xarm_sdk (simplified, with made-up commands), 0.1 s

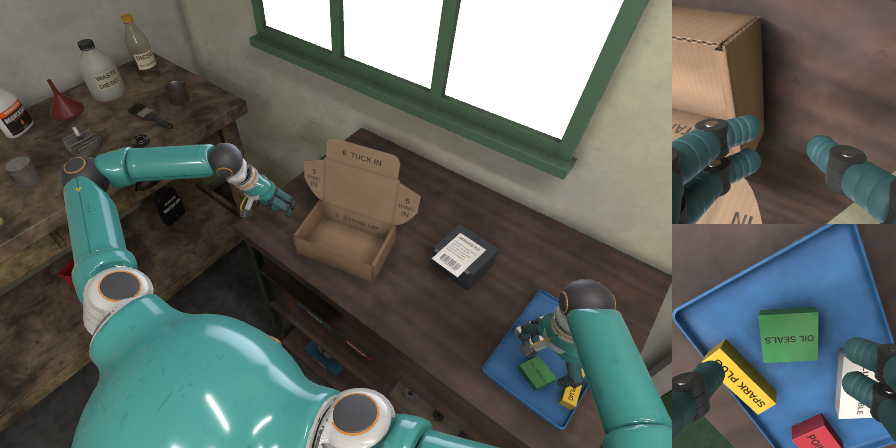R 416 -478 920, 7 -6 -100, 63 77 0, 72, tips 0 -45 146, 12 44 147, -12 44 147. L 521 207 933, 37 -22 -90, -1 97 -24, 27, tips 0 23 145, 12 -22 147, -12 -22 147. Base. Camera -66 -305 1735, 57 34 -75, 47 -88 -4
right.set_servo_cartesian([415.7, -477.6, 920.5, 179.9, 5.2, 140.6])
right.set_gripper_position(485)
right.move_thumb(0.0, -45.2, 145.6)
right.move_index(11.5, 43.9, 146.5)
right.move_middle(-11.5, 43.7, 146.7)
left.set_servo_cartesian([520.5, 206.7, 933.1, -165.0, 20.7, -173.9])
left.set_gripper_position(185)
left.move_thumb(0.0, 22.7, 145.3)
left.move_index(11.5, -21.9, 146.8)
left.move_middle(-11.5, -21.9, 146.8)
base.move(0.0, 0.0, 0.0)

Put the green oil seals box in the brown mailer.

right.set_servo_cartesian([424.2, -484.6, 884.5, 179.9, 5.2, 140.6])
right.set_gripper_position(490)
right.move_thumb(0.0, -45.7, 145.6)
right.move_index(11.5, 43.7, 146.5)
right.move_middle(-11.5, 44.5, 146.7)
left.set_servo_cartesian([520.7, 206.6, 932.9, -165.0, 20.6, -173.9])
left.set_gripper_position(188)
left.move_thumb(0.0, 23.0, 145.3)
left.move_index(11.5, -22.3, 146.7)
left.move_middle(-11.5, -22.2, 146.8)
base.move(-0.1, -0.1, 0.0)
